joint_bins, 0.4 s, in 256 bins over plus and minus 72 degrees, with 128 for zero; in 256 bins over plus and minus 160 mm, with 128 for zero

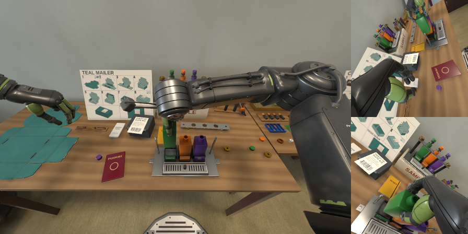R joints 106 15 -88 117 70 -96 100, 402 23 202, 0 -1 -100, 100 1 0, 44, tips 15 15 124, 24 74 125, 6 74 125, -10 43 56, -22 42 51. L joints 97 84 -75 95 121 -86 -46, 399 399 238, 0 0 -100, -47 88 -1, 14, tips 15 -32 124, 23 -61 126, 7 -61 125, -10 -40 66, -21 -39 59. Torso joints 356. Base. Head 0 43. Camera 105 3 530, 73 0 -68, 0 -100 0

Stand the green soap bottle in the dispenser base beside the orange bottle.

121 126 118 131 116 132 136 76 128 128 128 128 128 128 128 128 128 128 128 128 128 128 128 128 128 128 128 128 128 128 37 128 128 128 128 128 128 128 128 128 128 128 128 128 128 128 128 128 128 128 128 128
